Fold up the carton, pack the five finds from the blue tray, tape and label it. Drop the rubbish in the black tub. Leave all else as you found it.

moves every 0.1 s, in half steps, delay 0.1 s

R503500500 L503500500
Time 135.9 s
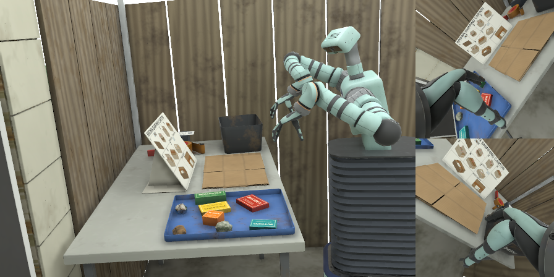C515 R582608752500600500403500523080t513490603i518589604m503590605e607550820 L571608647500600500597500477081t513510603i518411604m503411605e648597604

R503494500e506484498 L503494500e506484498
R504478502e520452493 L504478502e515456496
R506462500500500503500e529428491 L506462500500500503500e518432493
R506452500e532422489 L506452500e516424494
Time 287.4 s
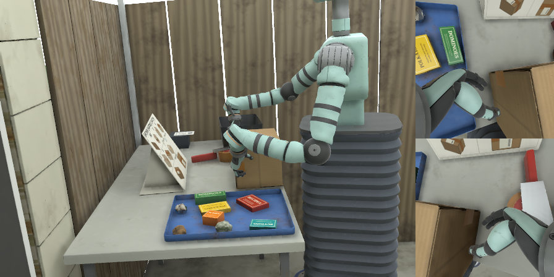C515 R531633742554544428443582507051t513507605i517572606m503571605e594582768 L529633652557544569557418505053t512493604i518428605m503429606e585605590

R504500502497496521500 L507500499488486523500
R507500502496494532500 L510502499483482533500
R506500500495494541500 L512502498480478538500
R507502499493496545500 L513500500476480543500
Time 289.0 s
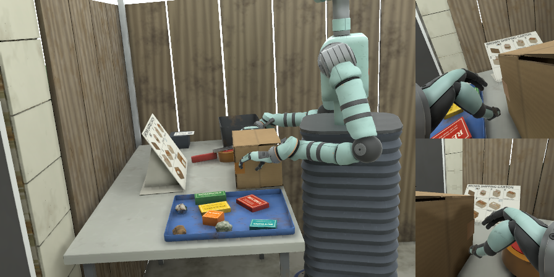C515 R535635742470562427408461505051t513507605i517572606m503571605e634608747 L532634651458571556590540516053t512493604i517428605m503429606e623602579

R507504496505508527500e516504484 L509516505515528527500
R504504499502504514500e508502491 L510512502509516514500
hold
hold
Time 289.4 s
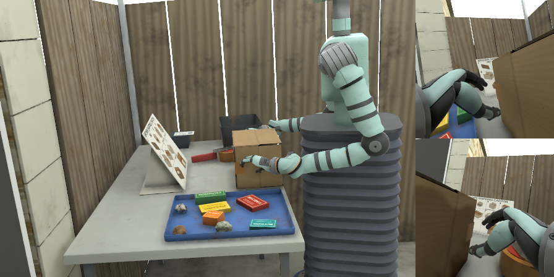C515 R536635742454556431418443509051t513507605i517572606m503571605e638609743 L534635653457556571582557504053t512493604i517428605m503429606e636604599

hold
hold
hold
hold
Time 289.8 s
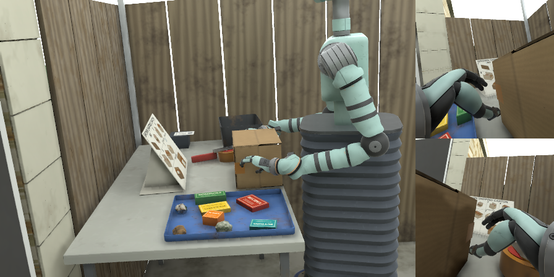C515 R535635741454556431418443509051t513507605i517572606m503571605e638609743 L533636653458555572582557504053t512493604i517428605m503429606e636604599

hold
L500500500
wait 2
R500508484e504500499 L500510516
R500514469e507500499 L500516531
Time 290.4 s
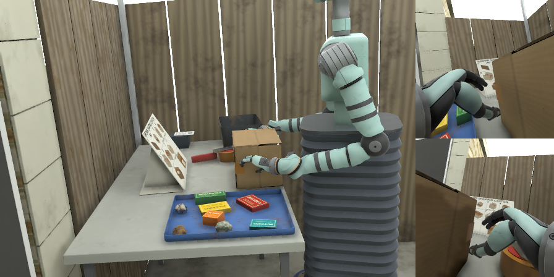C515 R535636741454555431418443509051t513507605i517572606m503571605e638609743 L533636653458555572582557504053t512493604i517428605m503429606e636605601

R500514469e506500498 L501514533
R499512474e506502498 L502512527
R500508479e506502500 L500506518
R500502484e505500503 L500502513
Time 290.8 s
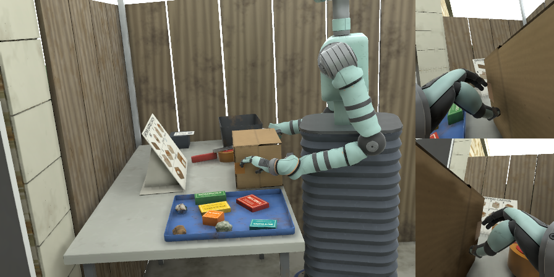C515 R535638735454556431418443509051t513507605i517572606m503571605e639609743 L534638659458555572582557504053t512493604i517428605m503429606e635605606

R499500490 L501500510
R499498490 L502498509
R499484490 L501484507t502500501
R499472493t504500500i502500500 L498472507502500499500t503500501i502501500
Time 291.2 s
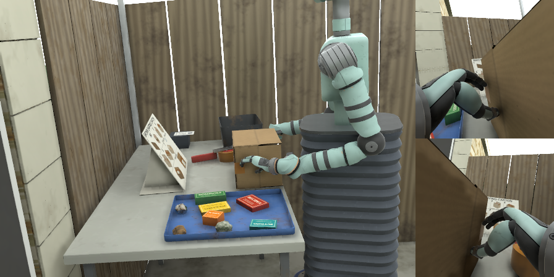C515 R535638733454556431418443509052t510507604i516572606m503571605e640609743 L534638661457556571582557504052t510493604i516428605m503429606e635606607

R499476493501498492500 L498474507501502492500t504500501
R498484491499498480500t506499500 L496478508502502480500t505500500
R495486488497498466500t506499500 L494480505503500469500t506500500i503501500
R493488485498498454500t507499500 L496490498500500456500
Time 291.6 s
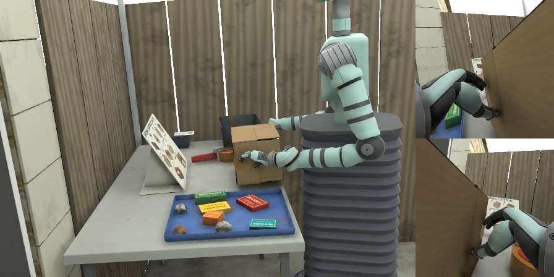C515 R536633733458559431414449509051t509508604i516573605m503571605e642608748 L533632662462558571586551505052t509493604i515428605m503429606e625604586

R493490488498498447500t508498500i503498500 L496496501498502444500t509500501e361450418
R494492490498498442500 L495496504498504439500i504501501
R493494488498498439500t509499501i504498500 L495494504499504436500t510500501
R491498486499498436500 L494496502500502435500t510499500e384444477
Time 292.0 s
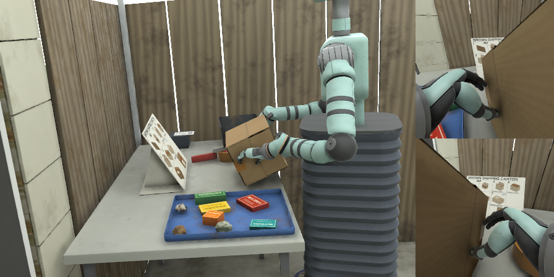C515 R535631732488570430401492509053t510506604i516572605m503571605e634598769 L533631660491570571600508505052t509493605i517428605m503429606e589591563

R488504486499498433500t509500501 L493502504500502435500t510500500
R488510486499500433500i504498500e410464518 L493510504499502433500t511500500
R491518486499500436500t509500500e412474495 L494516505499502433500
R491524486498498439500t510501500e411476484 L494522505499502436500t511500500i503502500
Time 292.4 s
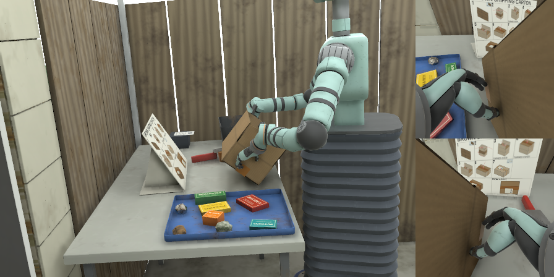C515 R534632731523566429409541509053t511506604i517571605m503572605e615591773 L532633659526567570592460505052t511493604i518428606m503429606e568578562

R493530485500498440500i503499501 L493528504500500440500
R493534485501500445500 L493532504501500445500t511500500
R494528487500500456500t509501500i503498501 L495526507500500456500
R497522487498500470500 L496520508500500469500
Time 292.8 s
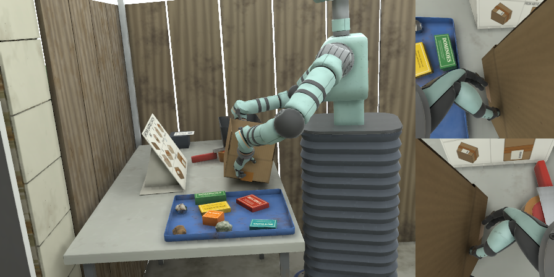C515 R533638731547552428432573508053t512507604i518572605m503572605e601586770 L531638658550552569569428505053t512493604i518428605m503429606e558573566

R501528486500500484500 L499526508501500483500
R504538486i502497500 L503536510t510499500
R503532487 L506530510i501502500
R501518489 L505516509500498500500
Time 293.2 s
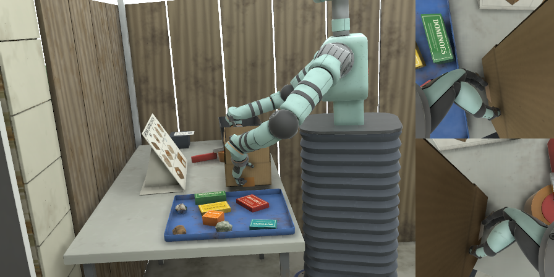C515 R532644731554544428443582508052t513507604i519572605m503572605e593585764 L530645657557544569558418504053t513494604i519428605m503429606e556576571

R500508494i501497500 L503508503t510499500
R501500504t508502501 L502502493t510498500
R501494517 L503496482
R502490527i499500500 L504488473t505499500i499500500
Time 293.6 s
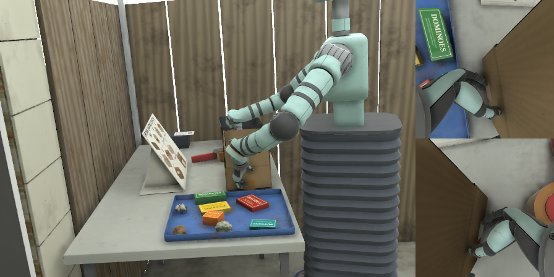C515 R532647731554544428443582507051t516507604i520570605m503572605e592585762 L531647657557544569557418504051t517493604i519429605m503429606e557577571

R501476533t496500500i498502500 L501476467t496500500i498499500
R503464534t493499499 L500464466t492501500
R504472523t493499499 L501472476t492501500i499499500
hold
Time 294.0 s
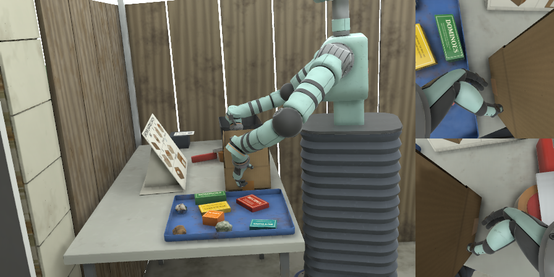C515 R532642738554544428443582507050t517508605i518571605m503572605e594583767 L531642650557544570558418505051t518492604i518429605m503429606e558572565

R501498502 Lt497501500
hold
Lt499501500i500499500m500499500
R503490503502498512500 L499498498502504509500t500507500i500493500m500493500
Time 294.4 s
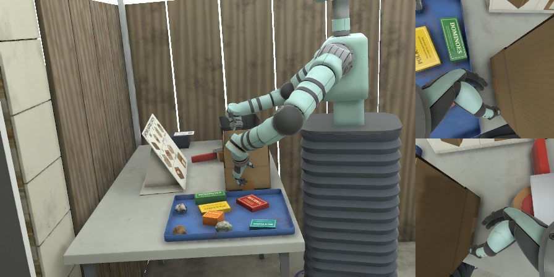C515 R532640739554544428443582507051t513507604i518571605m503572605e594582768 L530640649557544569557418505052t513493604i518429605m503429606e558571564

R503478510503496526500 L493494495505508519500t500512500i500487500m500488500
R507466515502496537500 L489490491507512528500t500516499i500485499m500483500
R511458519504496546500 L485486489510516534500i500489499
R516452526507494552500 L483478489511518538500t500507499i500494499
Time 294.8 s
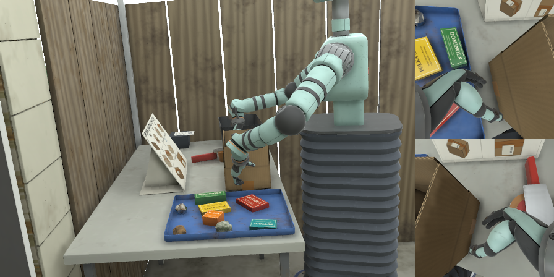C515 R533635742545557431426567508051t513507604i518571605m503572605e606584776 L528639647554550567570429497079t513506604i518415605m503415606e561570561

R522450529507494555500 L481472487511518541500
R524450532509494555500 L480466485510518544500
R528450534509496555500e591516512 L480462485510518544500
R531450534511496553500 L482458484509520545500
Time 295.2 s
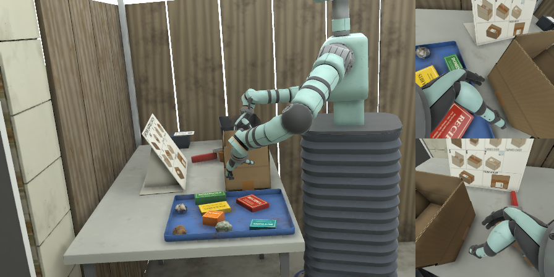C515 R536624749519576438405531508051t513507604i518571605m503572605e626587781 L523632644546561564587455480081t513510603i518411604m503410606e566568556

R534452537514494554500 L484452484509522548500
R535454536517492554500 L484448484507522549500
R538456533517494551500 L486446483505524550500
R540458532519494547500e576512478 L489446483504526549500
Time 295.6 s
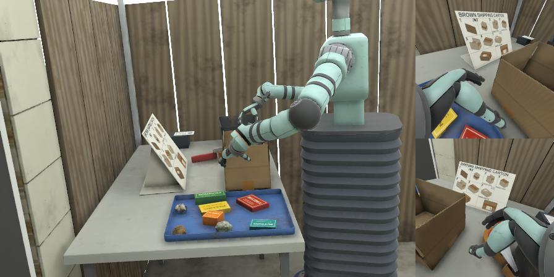C515 R542615756493584446400494505051t513507604i518571605m503572605e641588781 L519623641534571562593486466081t513510603i518411604m503410606e569564552

R537460529519492544500e566512473 L492444484503526547500
R535466523518490540500e558510475 L496444485503528547500
R534470519518490534500e550508476 L501446486503530547500
R532476513516492528500 L504452486502526543500
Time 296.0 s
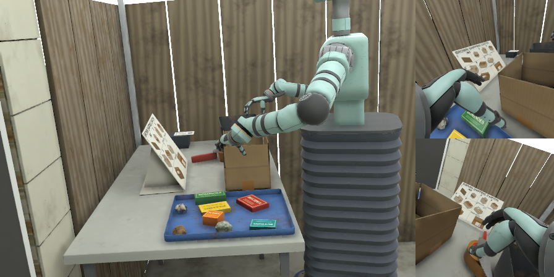C515 R549605762467584458408461496051t513507604i518571605m503572605e656590776 L516611637518580558582520447081t513510603i518411604m503410606e574561548

R525482508514494523500 L507458489501522536500
R514492504509496514500 L508476494501514523500
hold
R500502500 L500500500
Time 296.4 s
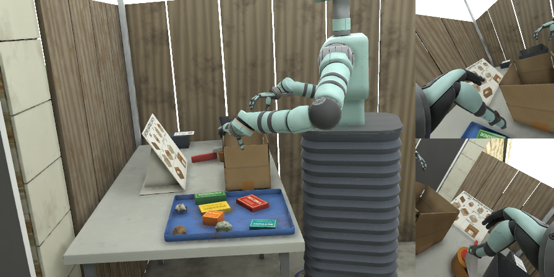C515 R554601764454582465416447486051t513507604i518571605m503572605e663591772 L517602635505582556564541435081t513510603i518411604m503410606e581564546

hold
hold
R502492499e507472520 L501492502e508512506
R502474499e513434541 L501476502e513508510
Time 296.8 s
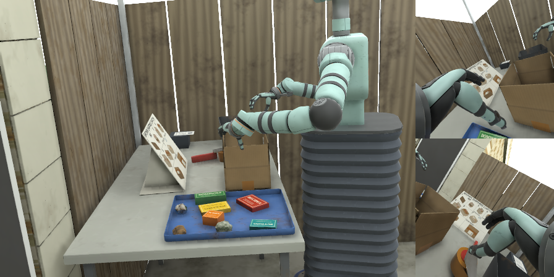C515 R554601764454582465416447486051t513507604i518571605m503572605e663591772 L517602635505582557564541435081t513510603i518411604m503410606e582564546

R501462502e510414544 L500464500e512490511
R501462502e507416533 L502462499e511480509
R500468500e505428525 L502468499e509482511
R500482500e503450519 L500482500e506492508
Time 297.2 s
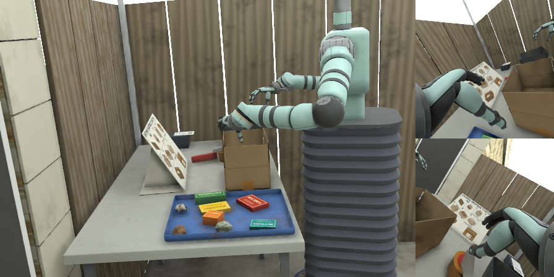C515 R554592764454582465416447486051t513507604i518571605m503572605e665571782 L517593635505582557564541435081t513510603i518411604m503410606e585562549

Re502476512
hold
hold
hold
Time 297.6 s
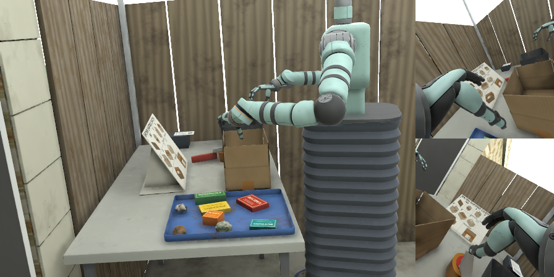C515 R554591764454582465416447486051t513507604i518571605m503572605e666568784 L517592635505582557564541435081t513510603i518411604m503410606e585562549

hold
B499504497
B498516490
B497530482
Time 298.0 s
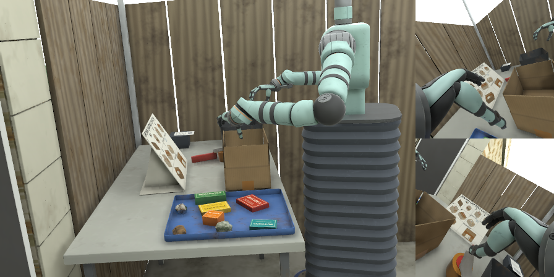C515 R555591764454581465416447488051t513507604i518571605m503572605e667568780 L516591635506583556563540434081t513510603i518411604m503410606e583562547

R498496486 B496536478
B496532480
L500502497 B498519488
hold
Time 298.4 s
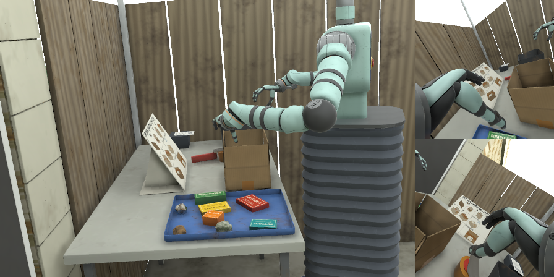C515 R558590751452582469415447492051t513507604i518571605m503572605e670568767 L512592625509582557560541431081t513510603i518411604m503410606e575562538

hold
hold
hold
hold
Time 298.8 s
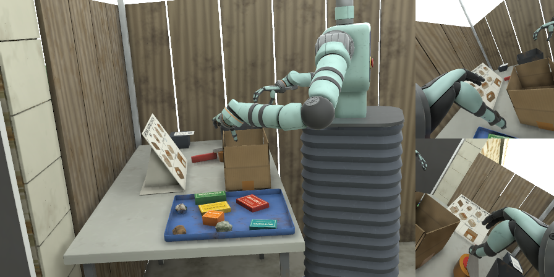C515 R558591755452581467415447493051t513507604i518571605m503572605e671568765 L512592628509583556559541431081t513510603i518411604m503410606e574562537

hold
hold
hold
L501524504493488495500
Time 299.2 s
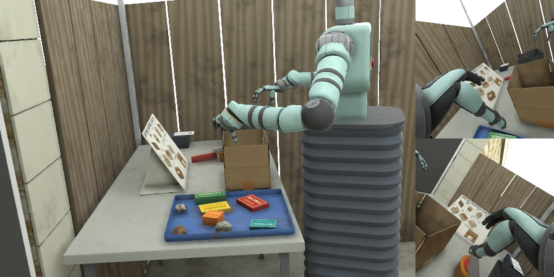C515 R558591753452582468415447492051t513507604i518571605m503572605e670568765 L512592626509582556560541431081t513510603i518411604m503410606e574562537

L500550497487474490500
L502562493483466489500e505496496
L505566493481460487500e526536512
L508566494480454488500e550576531
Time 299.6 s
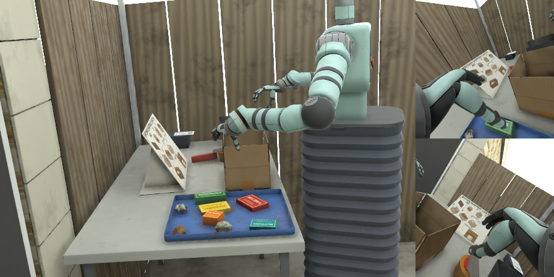C515 R558591753452582468415447492051t513507604i518571605m503572605e670568765 L512603626505587549575529441081t513510603i518411604m503410606e574561536

L509566489477450488500e562594550
L513562487476448486500e565592563
L514558486476448486500e563584572
L517558486477448488500e560574581
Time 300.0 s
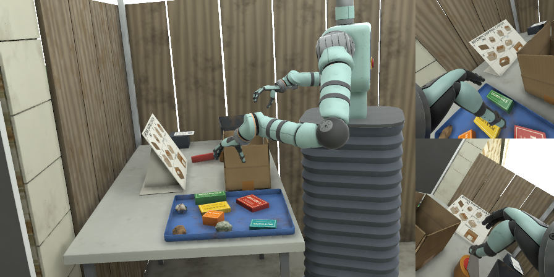C515 R558591754452582468415447492051t513507604i518571605m503572605e670568765 L514617623498594535594513470081t513510603i518411604m503410606e586578546

L522558489475448489500e558566585
L529554491475448489500e556556592
L533554493477446488500e554548596
L539556496478448490500
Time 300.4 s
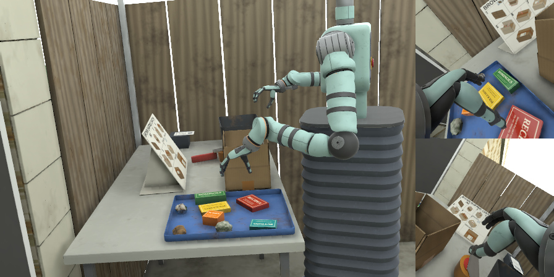C515 R558591754452582468415447492051t513507604i518571605m503572605e670568765 L519629621496598518600503508081t513510603i518411604m503410606e599593563

L545556501478450490500e543526586
L549552506479454491500e524514560
L545546507484462493500e512508539
L527528504491478495500e505504522
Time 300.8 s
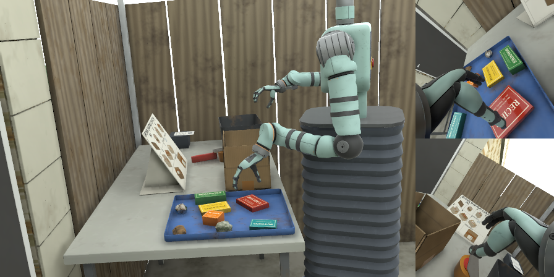C515 R558591754452582468415447492051t513507604i518571605m503572605e670568765 L529641621499600503590500543081t513511603i518411604m503410606e608598580

hold
L502502499
L502502499
hold
hold
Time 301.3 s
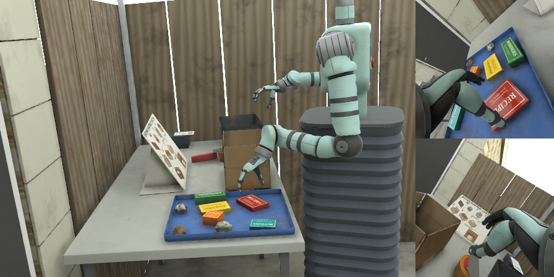C515 R558591754452582468415447492051t513507604i518571605m503572605e670568765 L531643621500600500588500548081t513511603i518411604m503410606e608599583

L500502497
L499504496
hold
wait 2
L499522496500498500500e490498488
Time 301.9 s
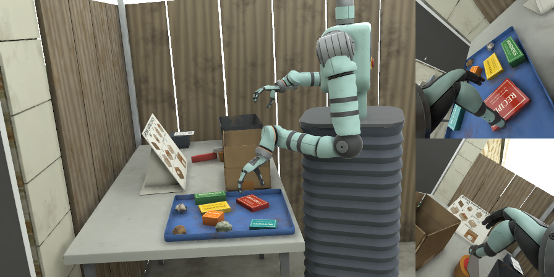C515 R558591754452582468415447492051t513507604i518571605m503572605e670568765 L531643620500600500588500548081t513511603i518411604m503410606e608599583

L499544493e485498482
L499552496e487500487
L499554498e488500495
L500546500501500502500e489500496
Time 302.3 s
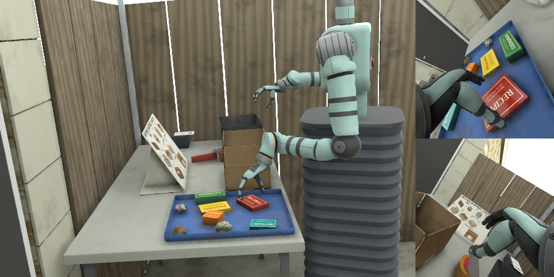C515 R558591754452582468415447492051t513507604i518571605m503572605e670568765 L531651620500600499587500549081t513511603i518411604m503410606e606599580

L502534499
L502520499
hold
hold
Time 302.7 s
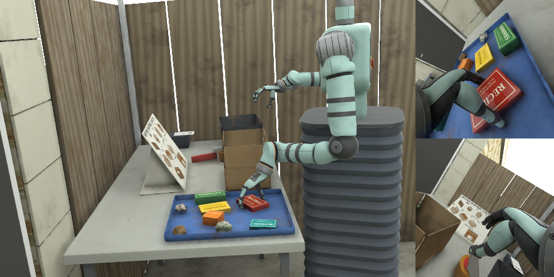C515 R558591754452582468415447492051t513507604i518571605m503572605e670568765 L531658620500600500587501549081t513511603i518411604m503410606e604599580

hold
Lt500496501i500505501m500505499
hold
Lm500504500
Lt500493500i500505500m500506500
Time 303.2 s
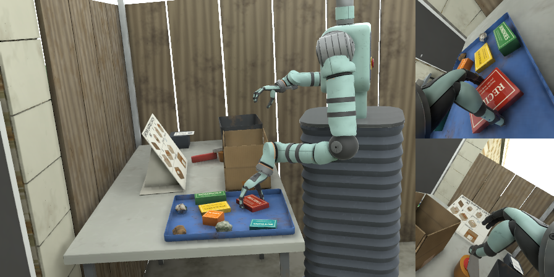C515 R558591754452582468415447492051t513507604i518571605m503572605e670568765 L531658620500600500587500549080t513507604i518416605m503415605e604599580

Lt500494500i500505500m500506500
Lt500494500i500505500m500505500
Lt500497500i500501500m500501500
Lt500490502i500505501m500502501
Lt500482501i500510501m500505500
Lt500478501i500514501m500508500
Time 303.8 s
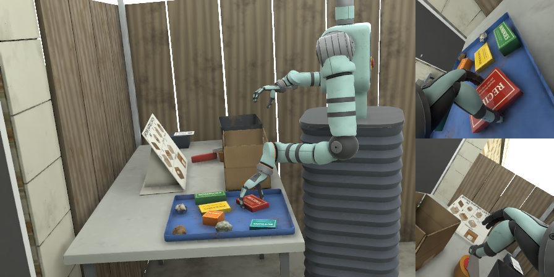C515 R558591754452582468415447492051t513507604i518571605m503572605e670568765 L531659620500600500587500549072t513503604i518419605m503418605e604599580

hold
Lt501479500i499515501m500509500
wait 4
L499496498
L499486498
L500468500
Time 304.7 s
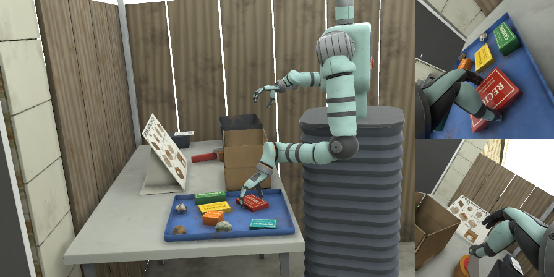C515 R558591754452582468415447492051t513507604i518571605m503572605e670568765 L531658620500600500587500549070t513501604i517419605m503419605e604599580

L500446500
L500442500504506499500e509496489
L498452504511518501500e499490464
L496458508518530503500e491484442
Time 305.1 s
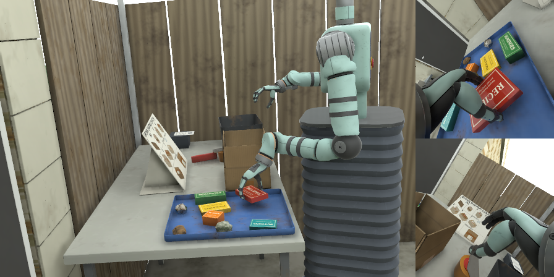C515 R558591754452582468415447492051t513507604i518571605m503572605e670568765 L531648620500600502588499547070t513501604i517419605m503419605e606598579

L495456512522540505500e482476426
L495450519524548506500e472468419
L495446525522552508500e462458417
L493444529522552510500e451454423
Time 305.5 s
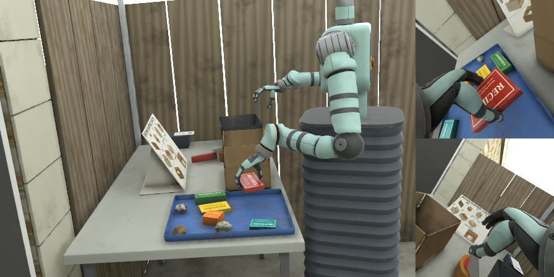C515 R558591753452582468415447492051t513507604i518571605m503572605e670568765 L530637623499599517598497520070t513501604i517419605m503419605e603593564

L493444532522554513500
L493448535520554515500
L492448540516554516500
L490448545513554518500
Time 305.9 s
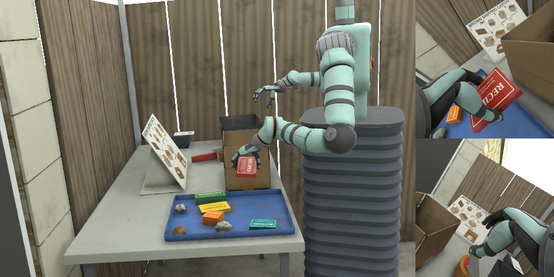C515 R558591754452582468415447492051t513507604i518571605m503572605e670568765 L529625631500595531598507479070t513501604i517419605m503419605e591583549

L490448547511554519500
L491450552508556522500
L492450556505556522500
L492452559501554523500
